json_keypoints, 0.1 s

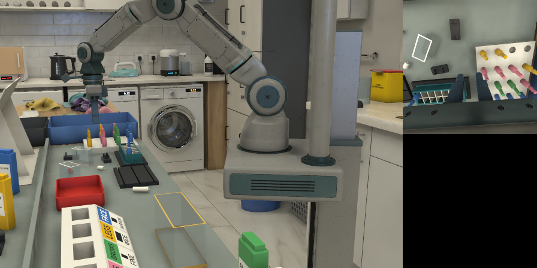R 625 -113 125, -1 -1 -100, 40 -92 0, 22. Base. Camera 110 1258 381, 11 -97 -21, -99 -11 -1
{"arm": {"points": [625.6, -112.1, 244.7, 616.2, -93.8, 124.6, 632.8, -131.9, 124.7]}, "base": [0.0, 0.0, 0.000]}

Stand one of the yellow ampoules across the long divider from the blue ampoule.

{"arm": {"points": [655.6, -134.7, 236.1, 646.8, -116.7, 116.0, 663.4, -154.8, 116.2]}}
